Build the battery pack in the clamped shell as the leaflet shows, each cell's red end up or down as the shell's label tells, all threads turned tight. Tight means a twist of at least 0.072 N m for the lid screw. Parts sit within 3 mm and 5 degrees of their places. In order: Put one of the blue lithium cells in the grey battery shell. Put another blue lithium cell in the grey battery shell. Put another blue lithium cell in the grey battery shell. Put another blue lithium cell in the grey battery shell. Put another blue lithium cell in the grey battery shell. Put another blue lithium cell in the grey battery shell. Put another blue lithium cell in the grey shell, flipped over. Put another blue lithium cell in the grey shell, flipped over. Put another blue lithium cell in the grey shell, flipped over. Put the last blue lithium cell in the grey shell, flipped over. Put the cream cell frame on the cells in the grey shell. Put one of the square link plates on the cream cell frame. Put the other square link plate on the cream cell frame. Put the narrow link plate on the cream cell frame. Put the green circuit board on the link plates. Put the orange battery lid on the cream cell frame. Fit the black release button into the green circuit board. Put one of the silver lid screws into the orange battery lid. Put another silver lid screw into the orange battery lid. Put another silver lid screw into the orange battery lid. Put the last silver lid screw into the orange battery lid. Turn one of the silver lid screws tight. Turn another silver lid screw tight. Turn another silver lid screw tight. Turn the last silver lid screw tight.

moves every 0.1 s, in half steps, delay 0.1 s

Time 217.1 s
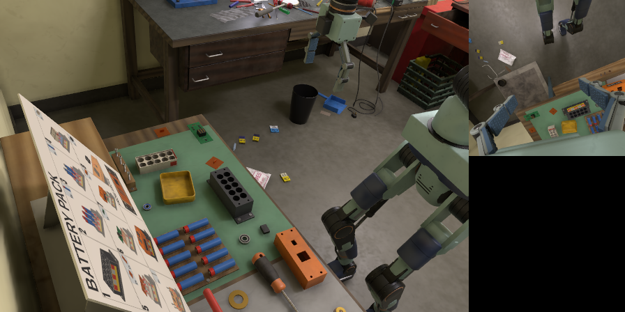C542 R573627480501600500537500407138e654528467

hold
B503499501
B512497504
B524494507
B535491511
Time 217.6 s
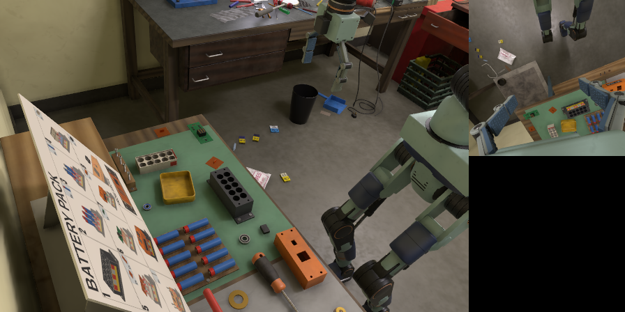C542 R568626479500600500538500408138e649528466

B545488514
B553486516
B560485518
B562484519
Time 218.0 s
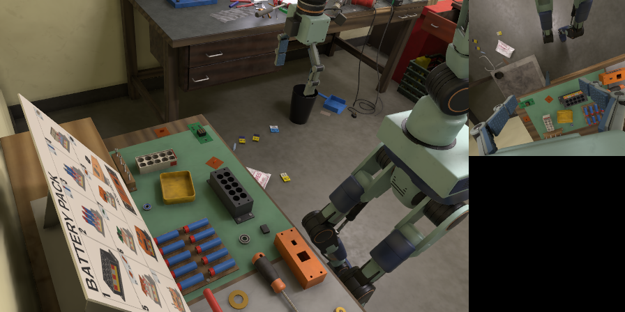C542 R545627470501600500543500410138e626528461

B563484520
B562484520
B558486518
B552487516
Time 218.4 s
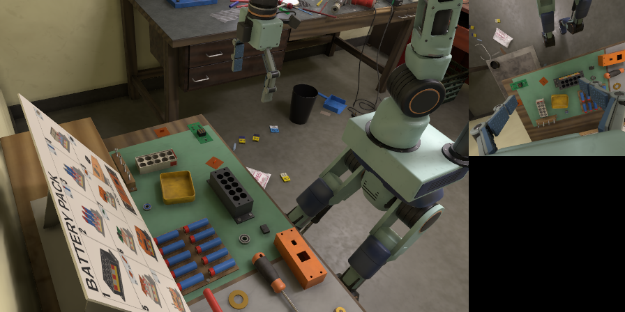C542 R518627458501600500548500412138e599528454

B545488514
B536490511
B525494508
B513497504
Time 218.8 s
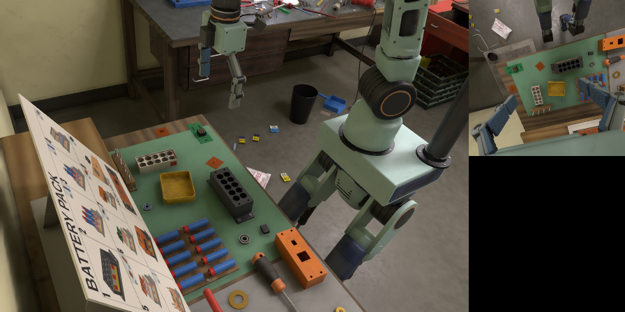C542 R501627450501600500551500414138e583528449

hold
hold
hold
hold
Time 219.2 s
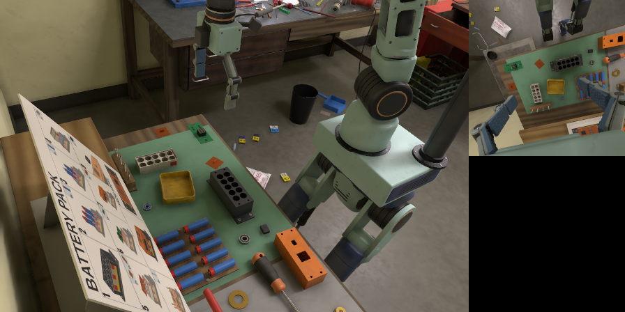C542 R501627450501600500551500414138e583528449

hold
hold
R500494496500496500460
R501492490500490500460
R502504477500476500460
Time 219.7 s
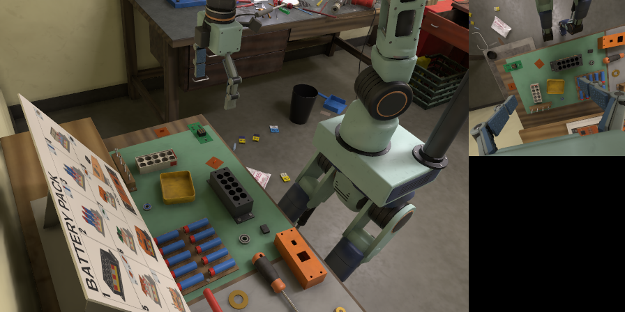C542 R501626449501600500553500415136e583527449

R502522463499460498460
R501536450499446498460
R502544437497432499460
R504552424496418498460
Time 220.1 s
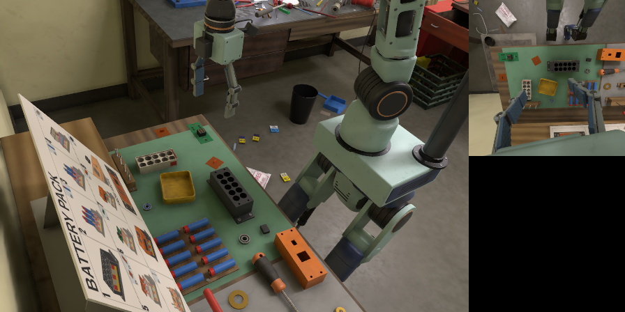C542 R501631440502600500578499437085e580528447

R506558416496410498460
R504562410496404498460
R504562410494404499472
R503560412494404499500
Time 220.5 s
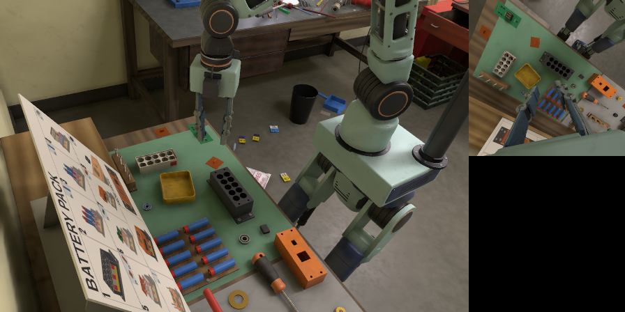C542 R502642425504600499600496492034e574530444

R505560411494404499500
R505560411494404499500
R505562411494402499500
R505562411496404500500
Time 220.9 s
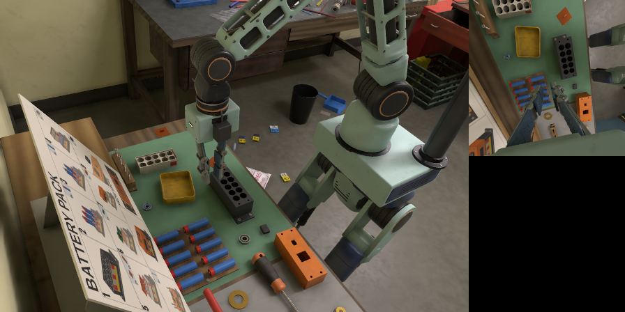C542 R503657403507600500574494567020e559537437

R506560413496406500500
R505560411494406499500
R504560414494406499500
R504554424494416499500
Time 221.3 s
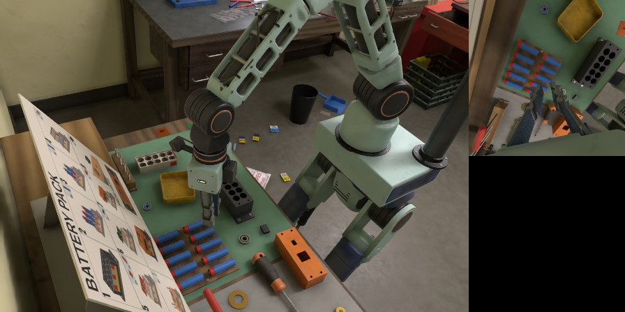C542 R505670384508600503512496599020e547547429

R505548430496424500500
R504540443496438500500
R502530458497454499500
R502518473497470499500
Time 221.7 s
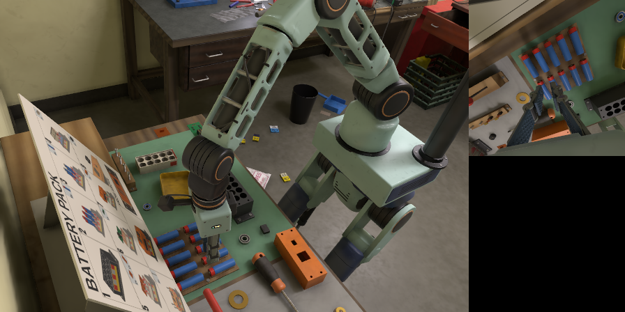C542 R506680371508600504460499592020e539556423

R501510483498482501500
R500506493498492501500
hold
hold
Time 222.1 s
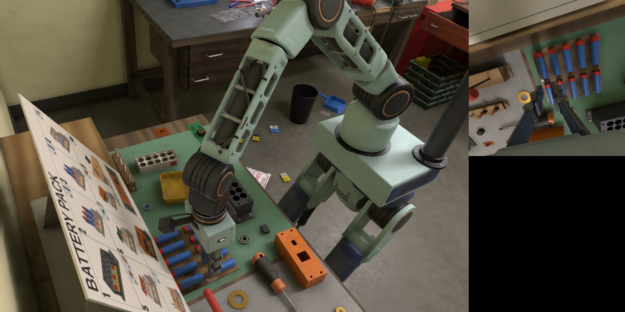C542 R506682367507600505449500586020e538558421

R500498500500500500500
hold
R500500500
R498508501
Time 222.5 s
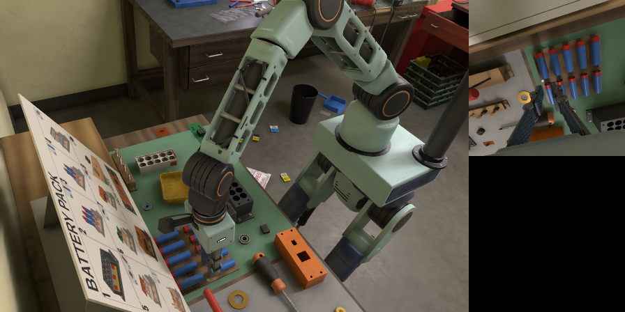C542 R506682367507600505449500586020e538558422

R498516504
R499526503
R499532503
R500528500
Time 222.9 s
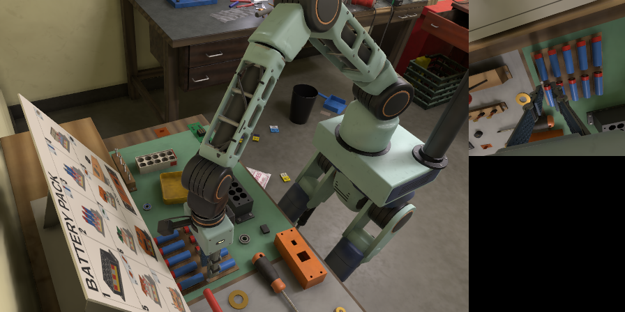C542 R505686368508600505449500586021e536560421

R499520498
hold
hold
hold
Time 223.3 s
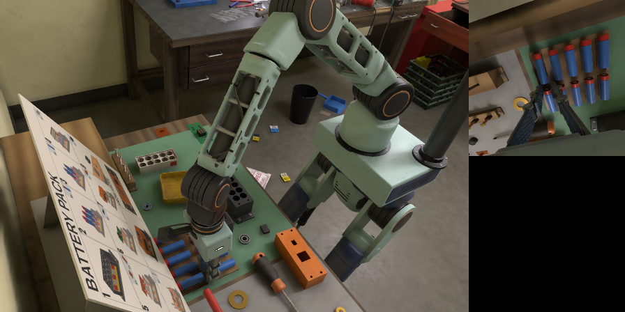C542 R505690368508600505449500586020e535562420

R500500500500500500489
hold
hold
hold
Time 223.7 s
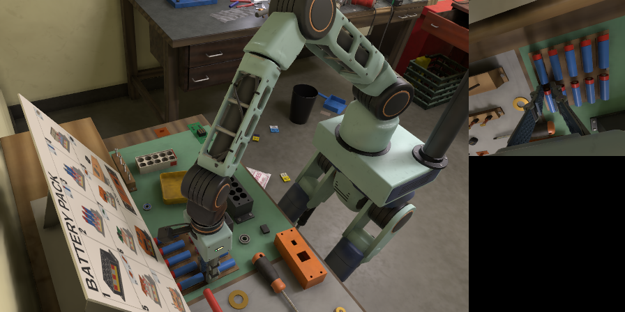C542 R505690368507600505449500586018e535562420

hold
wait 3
R500488500
R501474502499500503500
R502464515502508511500
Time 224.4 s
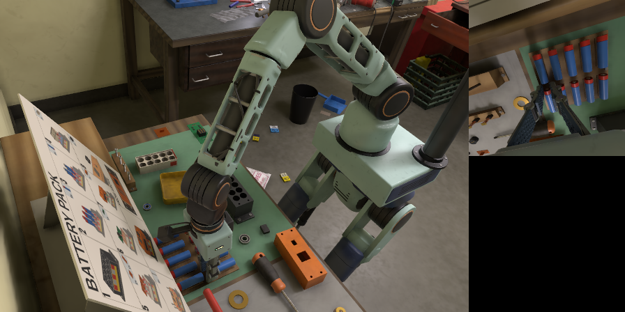C542 R505687368507600504449500586017e537560421

R503462531507516522500
R505466549511526536500
R508470561516534547500
R508470568517540553500
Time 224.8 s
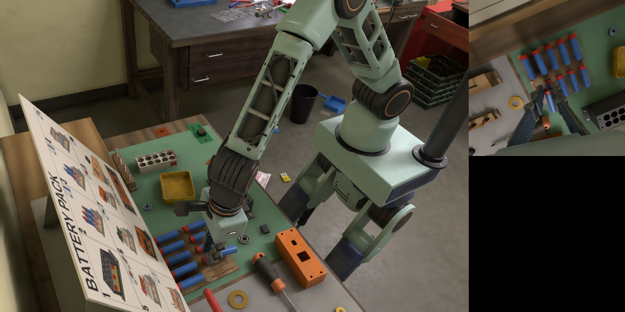C542 R506680378483598512468483593017e553547417

R509468573517542556500
R508468576517542556500
R510468575517542556500
R508468576518544557500
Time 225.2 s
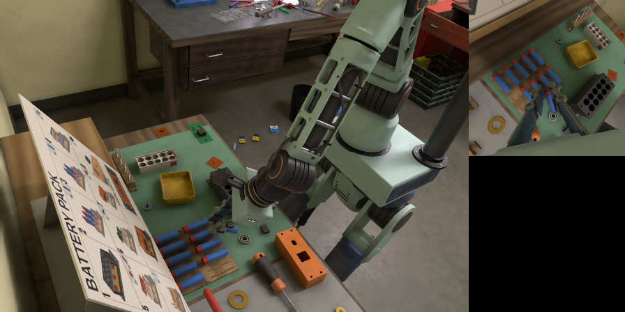C542 R508673394452582531508469595017e573542407

R508466576518542557500
R508468576518542557500
R508468576518542557500
R509466573518542557500
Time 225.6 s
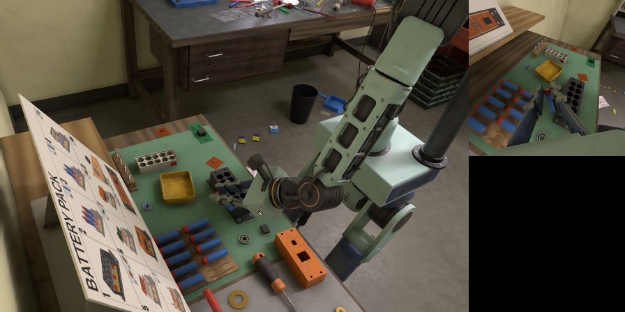C542 R510666410437553556549471582017e581549393

R511468573517542556500
R512468575517542556500
R510472572516540551500
R509488556512532542500
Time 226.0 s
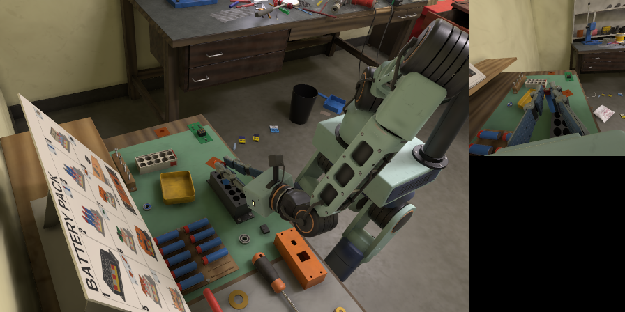C542 R512659426442520579579490560017e582563379

R508504542509524532500
R503516524506512517500
R501524509
R500518500
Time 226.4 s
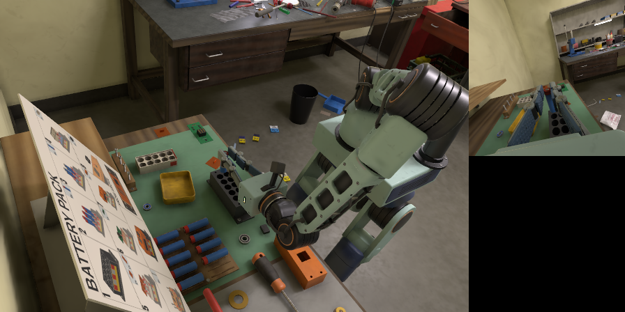C542 R513662432449508586586500551017e579575372

R501506497497500499500
R500500500
hold
hold
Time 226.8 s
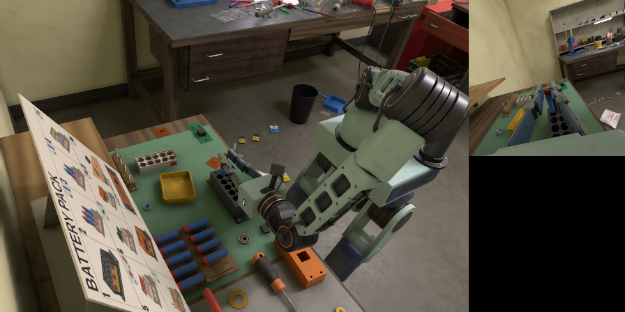C542 R513663431449509586586501551017e579575372

hold
R496504500
R494508502501498502500
R492508503
R492508503
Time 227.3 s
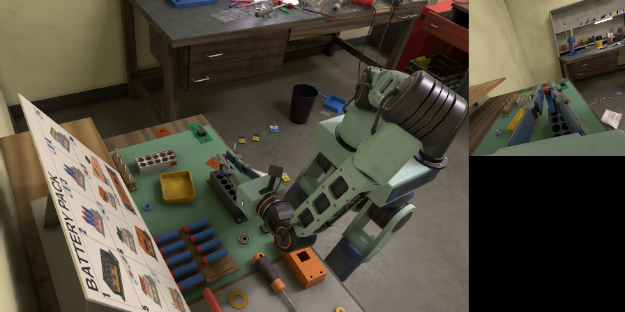C542 R512664432449508585586501551017e579576372

R495510503
R498514501
R502516499500498500500
R500516500
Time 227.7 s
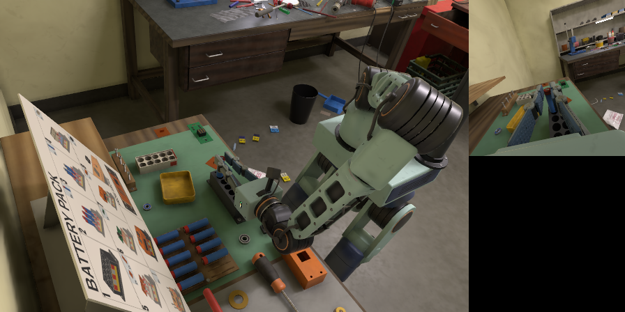C542 R511667432448508585586501552017e578579371

R500512500
R499510498
R499506498500500500500
hold
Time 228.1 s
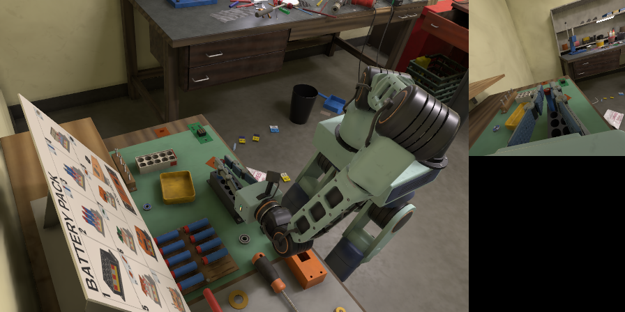C542 R511669432448508585585500552017e577581370

hold
R500508500
R500516500
R500526500
R500532500e500532488
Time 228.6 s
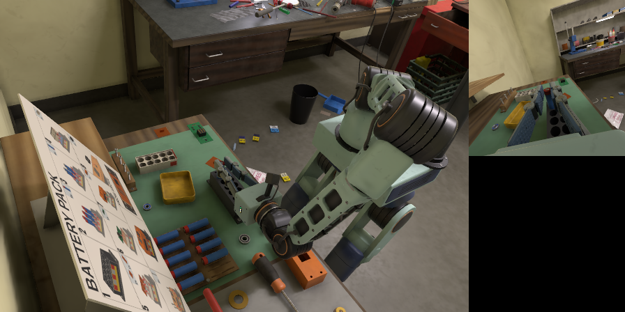C542 R511671432448508585585501552017e577583369

R498530501
R500520500
R498510501
hold
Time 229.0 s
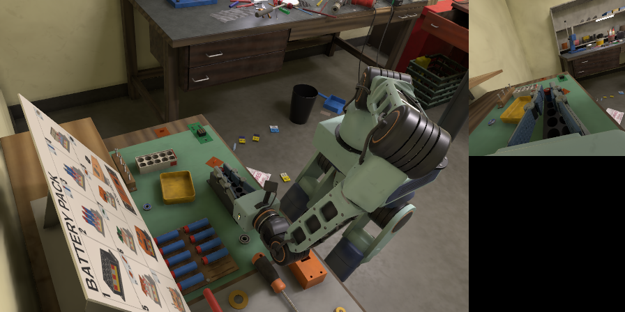C542 R511676432448508585585501552017e577589367

hold
R500500500500500500510
R500500500500500500507
hold
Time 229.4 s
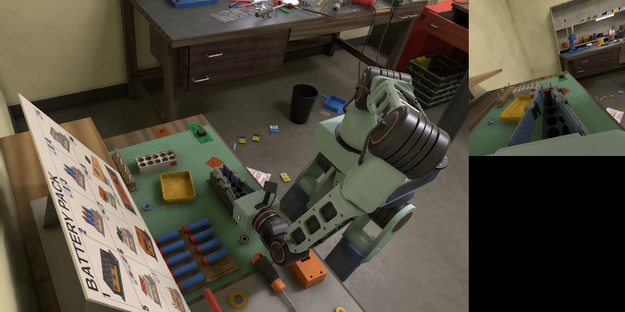C542 R511677432448508585585501552022e577589367

hold
hold
hold
R500488500
R499476498500498500496
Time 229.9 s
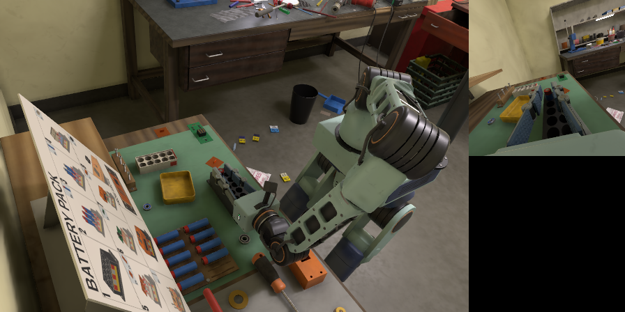C542 R511676432448508585585501552024e577588368

R498464489497494492500
R495462477495488482500
R490480459493476467500
R488502444490466454500
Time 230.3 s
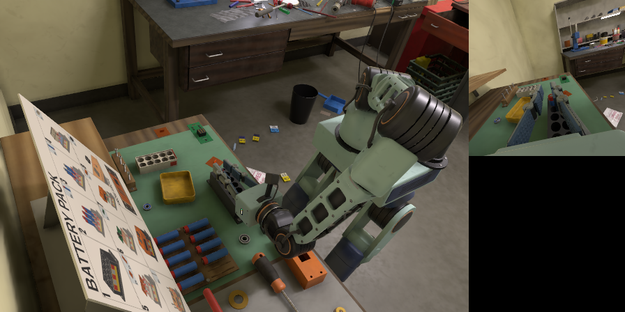C542 R510669429443515581581494558020e580574373

R486514438488462448500
R485516436486460445500
R487516435486460445500
R488516437484462446500
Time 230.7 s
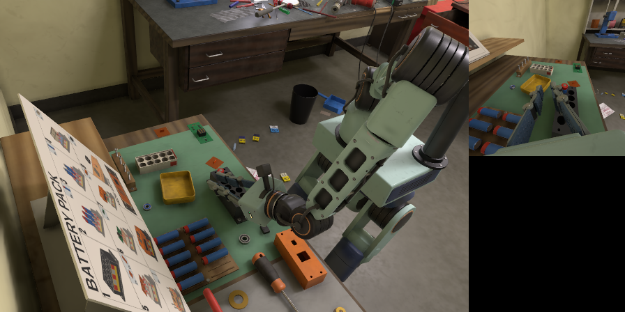C542 R507672415435547560554473579020e579555387

R488516437484462446500
R487516435486460445500
R489514434486460445500
R489514434484460446500
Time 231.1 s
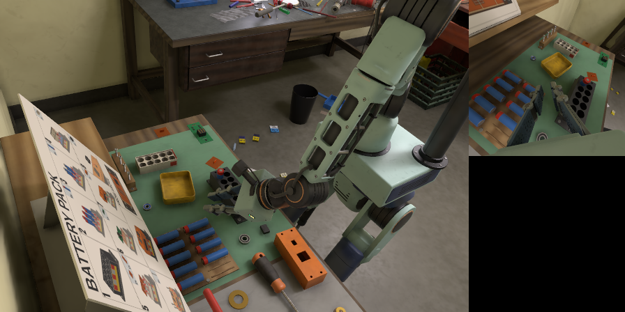C542 R505676401447576537516466593020e571544404

R488514437484462446500
R487516435483460444500
R485516436483460444500
R488516441486464448500
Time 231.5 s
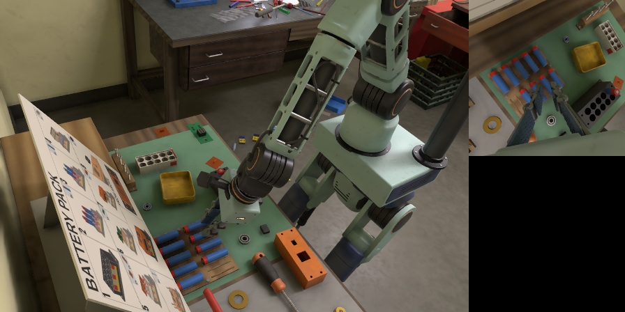C542 R503679387474595517476477594020e554546418

R493512448487468454500
R496512457487474461500
R501508471490482473500
R501506483495490484500
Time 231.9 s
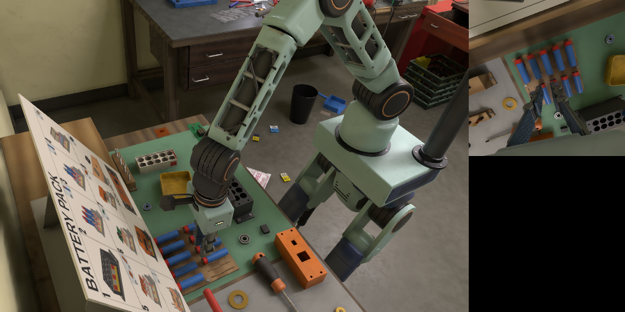C542 R501681376503600506452496588020e539555426

R500504493497496492500
hold
hold
hold
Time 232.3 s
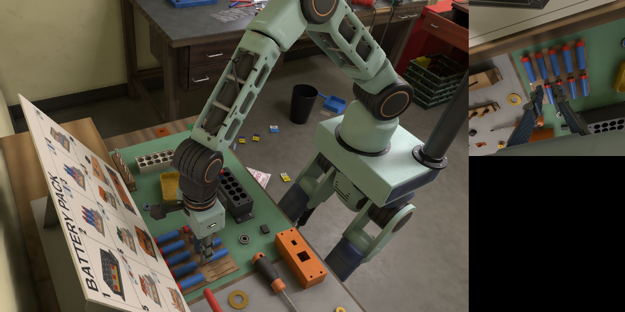C542 R501682375508600504449500586020e537557426

hold
hold
hold
R503500501
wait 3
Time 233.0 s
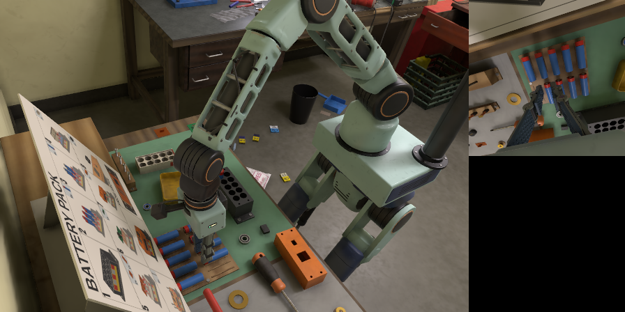C542 R501682375508600504449500586020e537557426

R500508500
R500518500
R500528500
R499532498
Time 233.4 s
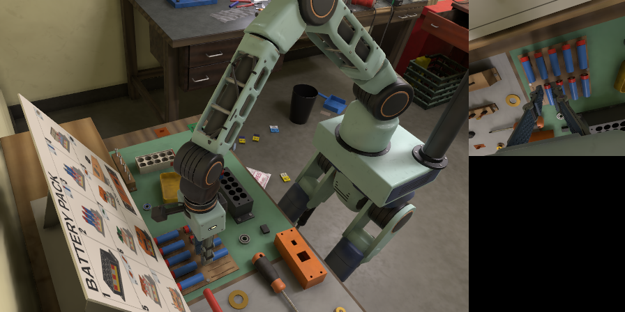C542 R501685375508600505449500586020e536559426

R500530500
R500522500
R500510500
hold
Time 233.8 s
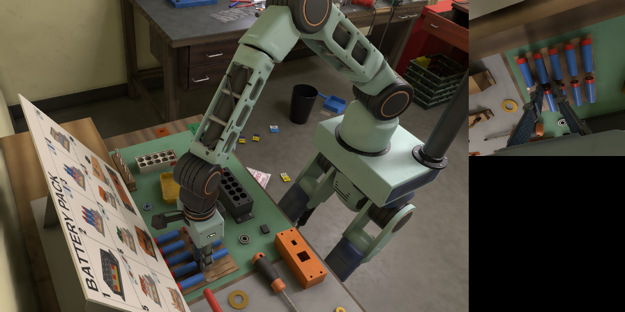C542 R501690375508600504449500586020e534561424

hold
R500500500501500502489
hold
hold
hold
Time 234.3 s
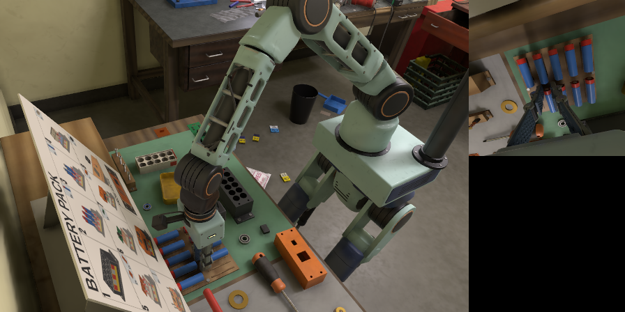C542 R501690375507600505449499586018e534561424

hold
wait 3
R500486500
R500468500
R502442506500504504500
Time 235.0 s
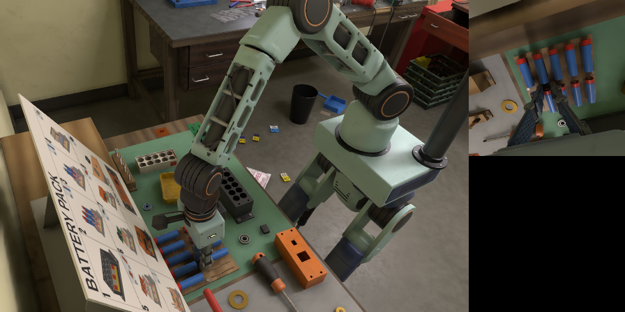C542 R501688375507600505449499586017e535559425

R502426515503508512500
R509434537509520530500
R513454558515534545500
R516466570517542556500
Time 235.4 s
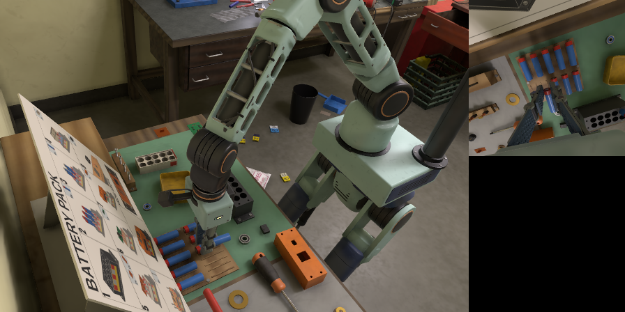C542 R502675381492599509460489591017e551545425

R519472574516542559500
R519476574518542557500
R517476572518544557500
R515476571516544559500
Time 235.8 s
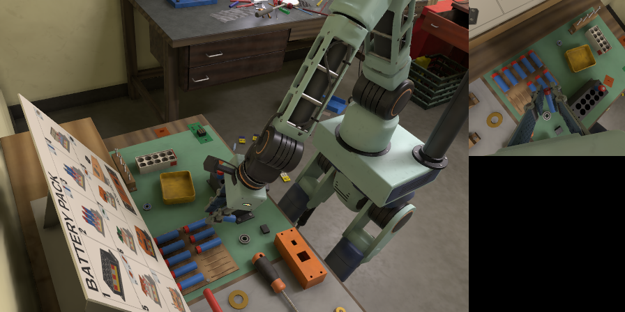C542 R506669397457586527499470595017e572538415

R516476573517544560500
R517474575517544560500
R517474575519544559500
R517474575519544559500
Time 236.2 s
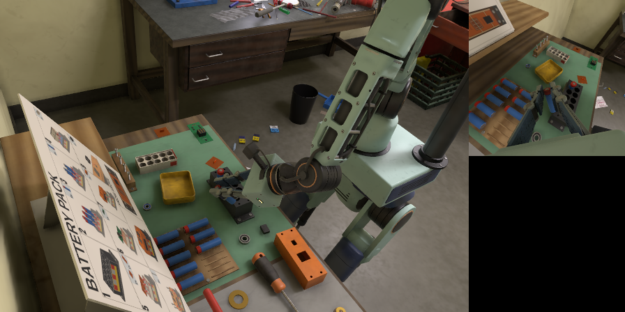C542 R509664412437558551542470586017e577544401

R519474574517544560500
R519476571517542560500
R520480568517540556500
R517500556514532544500
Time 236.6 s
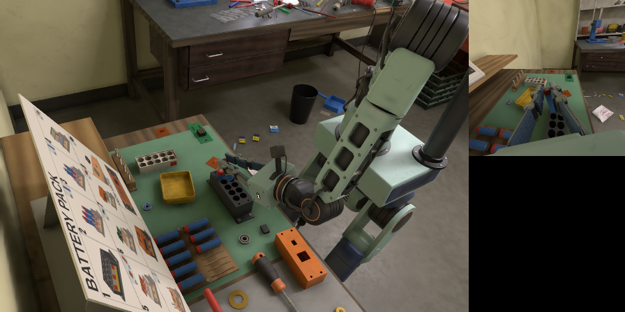C542 R513658428440522577576488564017e577560383

R510522538508522528500
R506532520504512514500
R502530506500504504500
R501520502
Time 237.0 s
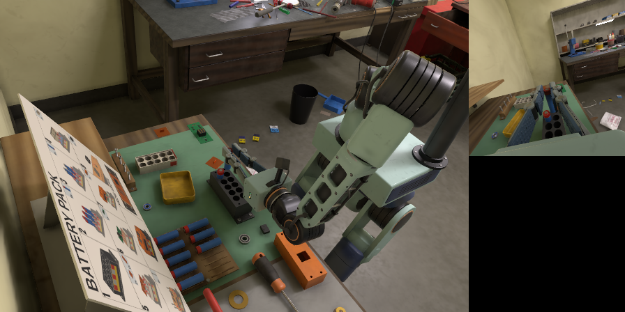C542 R515661435448507585585500552017e574572376

hold
hold
hold
R501504497
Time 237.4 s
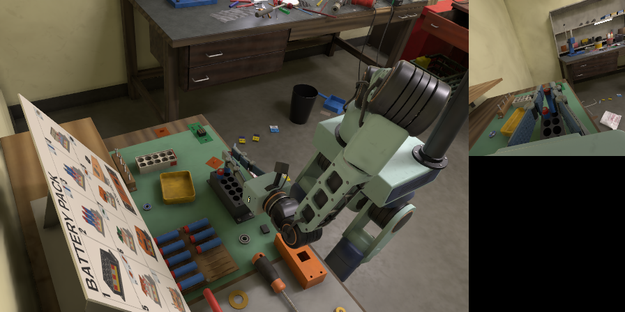C542 R515664435448508585586501552017e573574375

R501510497
R499512498
R499514498
R500514500
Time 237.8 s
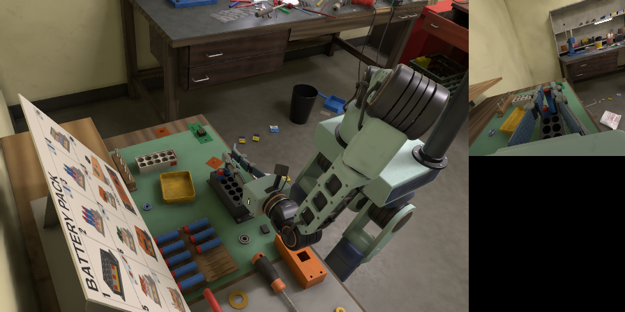C542 R515666435448508585586500552017e572576374

R500514500
R500514500
R499510498
R500506500
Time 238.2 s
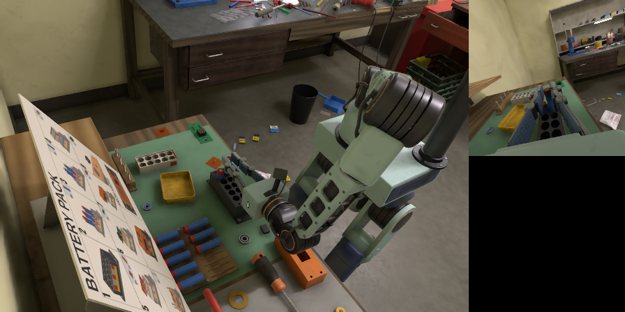C542 R515669435448508585586500552017e572579373

hold
hold
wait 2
R499498498
hold
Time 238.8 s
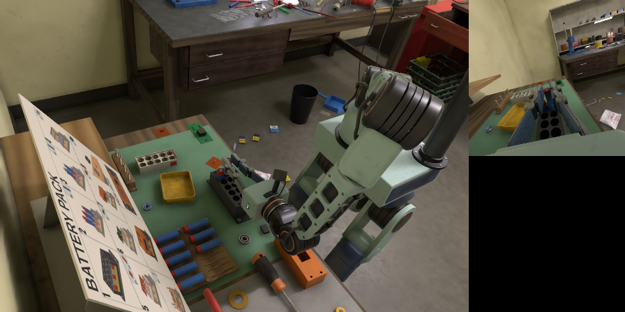C542 R515669435448508585586500552017e572579373

hold
hold
R499508498
R499516498
R499522498
